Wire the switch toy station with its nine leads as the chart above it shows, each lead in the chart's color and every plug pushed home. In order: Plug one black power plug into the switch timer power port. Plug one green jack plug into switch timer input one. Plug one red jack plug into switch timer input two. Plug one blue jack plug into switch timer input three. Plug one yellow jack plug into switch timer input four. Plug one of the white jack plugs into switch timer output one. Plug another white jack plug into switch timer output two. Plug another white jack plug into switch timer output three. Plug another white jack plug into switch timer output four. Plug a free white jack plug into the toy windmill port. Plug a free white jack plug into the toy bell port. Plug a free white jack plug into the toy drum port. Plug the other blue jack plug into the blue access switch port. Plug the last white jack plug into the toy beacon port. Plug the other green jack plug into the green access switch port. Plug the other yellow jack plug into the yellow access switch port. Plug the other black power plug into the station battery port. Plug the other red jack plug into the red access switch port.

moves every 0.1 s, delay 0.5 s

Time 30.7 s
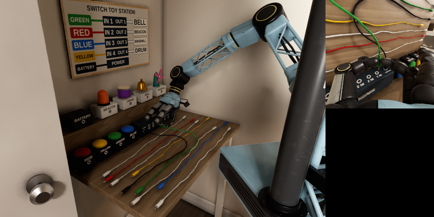C521 R498618489468583455451445433003t500485659i530606670m500511661r470606670e606499478

Rt500519487i500499501m500471478r500498501
hold
Rt500520486i500498501m500470477r500498501
R500499501m500469476r500498501
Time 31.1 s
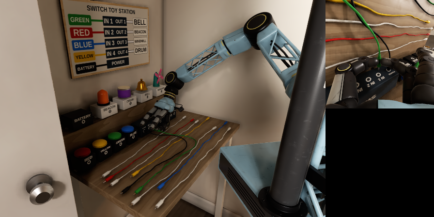C521 R494624491468583455452445432003t500485659i530604672m500511661r470604671e603503480

R499499501
R496499502t500521485i500498501m500468475r500498501
R493500503
R492500505t500522484i500498501m500467473r500498501
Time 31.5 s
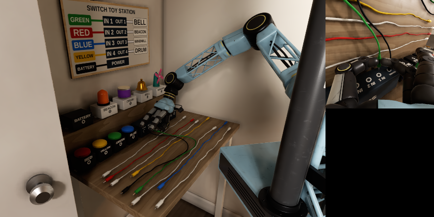C521 R493624491468583455452445432003t500485659i530603672m500511661r470602672e603503480

R492500505
R493499505t500522483i500498501m500466472r500498501
R493500504
R495500504t500523483i500498501m500465471r500498501
